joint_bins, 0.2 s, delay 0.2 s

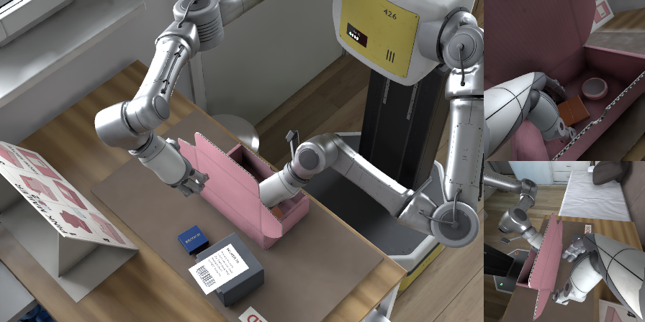R joints 94 23 -59 40 113 -107 -24, 686 -58 269, -54 -27 -80, 11 92 -38, 74, tips 11 6 134, 25 96 135, 6 96 136, -11 97 132. L joints 45 40 -64 126 25 -78 75, 552 34 33, -4 -17 -99, -96 27 0, 71, tips 12 -8 134, 25 -94 136, 6 -96 135, -11 -94 131. Torso joints 696. Base. Camera 1228 714 1591, -39 -43 -82, -71 71 -4

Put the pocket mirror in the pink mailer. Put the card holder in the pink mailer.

107 138 128 158 118 170 121 183 128 128 128 128 128 128 128 128 128 128 128 128 128 128 128 128 128 128 128 175 128 128 128 128 128 128 129 129 128 128 128 128 127 128 128 128
